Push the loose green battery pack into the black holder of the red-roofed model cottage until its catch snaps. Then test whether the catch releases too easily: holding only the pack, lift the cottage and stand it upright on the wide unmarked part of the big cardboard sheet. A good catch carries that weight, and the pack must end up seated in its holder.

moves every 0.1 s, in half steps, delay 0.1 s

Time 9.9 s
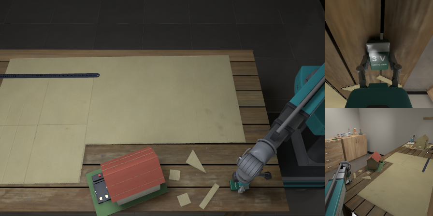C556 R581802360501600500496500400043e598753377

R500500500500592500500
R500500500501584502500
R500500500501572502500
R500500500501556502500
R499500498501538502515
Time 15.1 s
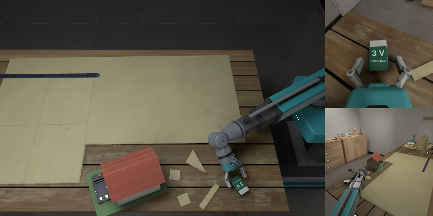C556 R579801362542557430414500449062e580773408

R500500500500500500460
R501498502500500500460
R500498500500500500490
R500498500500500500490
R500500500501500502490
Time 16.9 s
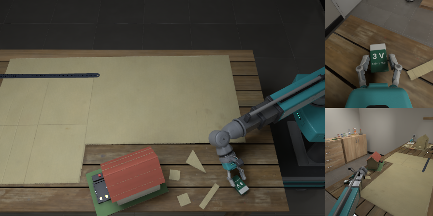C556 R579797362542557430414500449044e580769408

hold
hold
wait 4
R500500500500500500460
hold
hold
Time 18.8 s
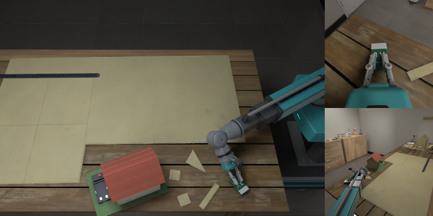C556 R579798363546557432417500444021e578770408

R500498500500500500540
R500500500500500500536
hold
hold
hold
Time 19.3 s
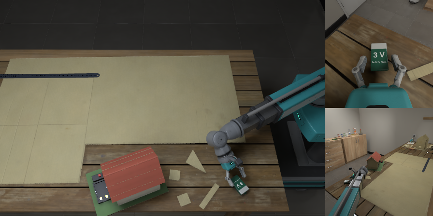C556 R579797363546557432417500444064e578770408

hold
hold
hold
R500502500
R500510500e500510500
R500518500e500516500
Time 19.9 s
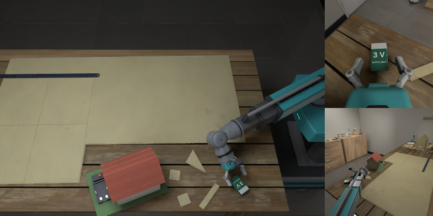C556 R579798363546557432417500444070e578771408

R500514500e500514500
hold
hold
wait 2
R500502500501500502500
R499502498501500502460
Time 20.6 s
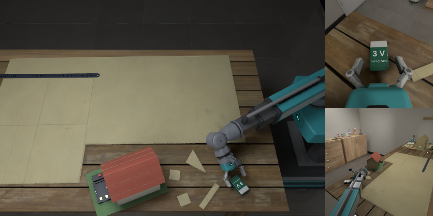C556 R579800363546557432417500444070e578773408

R499502498501500502460
R500500500501500502460
R501500502500500500460
R500500500500500500460
R500500500500500500460
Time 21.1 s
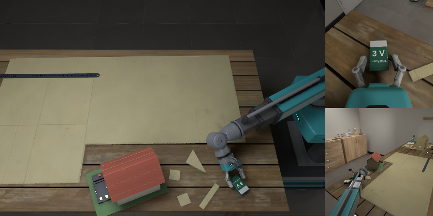C556 R579801363546558432417500444046e578773408

R500498500500500500460
R500498500500500500490
R500500500500500500490
R500500500500500500490
hold
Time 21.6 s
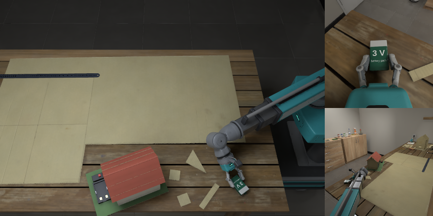C556 R579801363546558432417500444043e578773408

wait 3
R500496500
R500486500e500486500
R500478500e500478500
R500482500e500480500
R500492500e501492502
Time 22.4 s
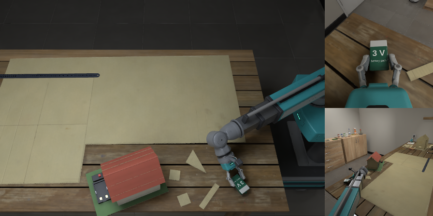C556 R579797363546557432417500444043e578769408

hold
hold
R488496511499502498500
R474492525496502498500
R458488538493502497500
R447484546491504494500
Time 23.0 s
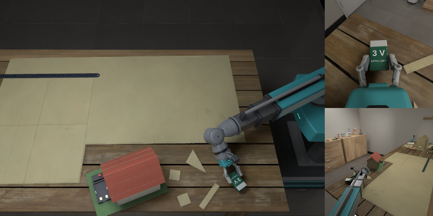C556 R574796368546555430416499445043e573769413

R432482556490504492500
R423480565490504492500
R419484565491504494500
R419488562493504497500
R420494560496506501500
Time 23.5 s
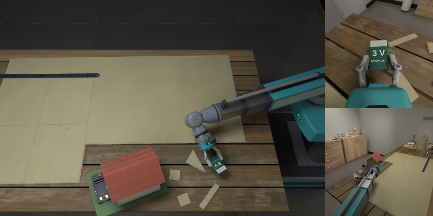C556 R552791385545546423414500449043e554769429

R419498558498506501500
R416498555500504500500
R412500553500504500500
R411500551501504502500
R412500548501506502500
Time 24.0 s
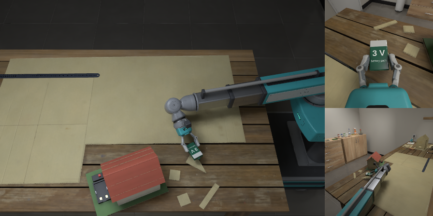C556 R529791400541545421412499453043e533769443

R409500545499506503500
R409498540499504503500
R407500534500504500500
R403500532498506501500
R402500526499506503500
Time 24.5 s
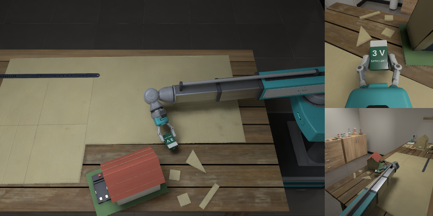C556 R503791411537545419410497457043e509769453

R403498520499506503500
R401498512
R400498505499504503500
R399500501499506503500
R402498494499506503500
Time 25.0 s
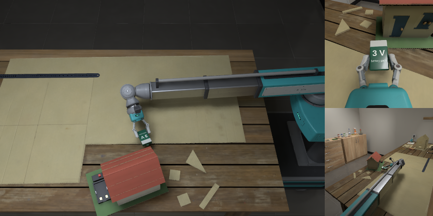C556 R475791414532545417408495461043e483769456

R401498486499506503500
R402500480499506503500
R405498470499506503500
R409498463499506503500
R412498453499506503500
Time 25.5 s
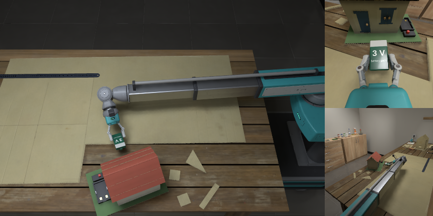C556 R450791409528545415406493466043e464769453

R418498447499504503500
R430498444501504504500
R447498444501506504500
R469498451499504503500
R484500462498502501500
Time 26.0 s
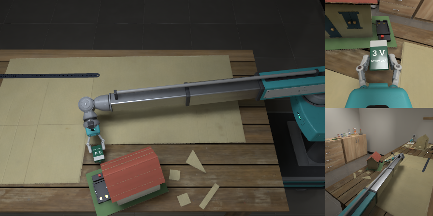C556 R431791393523546414405490470043e444769437

R495500482
hold
R502498499
hold
hold
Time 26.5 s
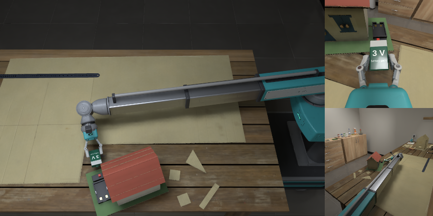C556 R430791390522545414405490470043e443769435

hold
hold
R501498502
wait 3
R500498478499500503500
R504498456499498503500
R509500438499496503500
